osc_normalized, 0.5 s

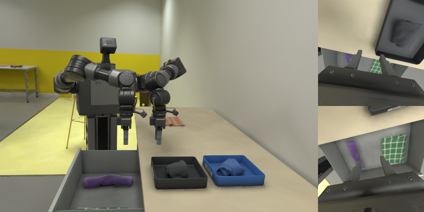R 563 -5 947, 0 0 -100, 97 -26 0, 53. L 603 146 947, 0 0 -100, 97 -25 0, 52. Base. Camera 1702 -324 1385, -90 38 -22, 38 92 5

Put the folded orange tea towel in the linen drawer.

[0.000, 0.005, 0.001, 0.000, 0.000, 0.000, 0.05, 0.001, 0.004, -0.005, 0.000, 0.000, 0.000, 0.06, 0.000, 0.000, 0.417]
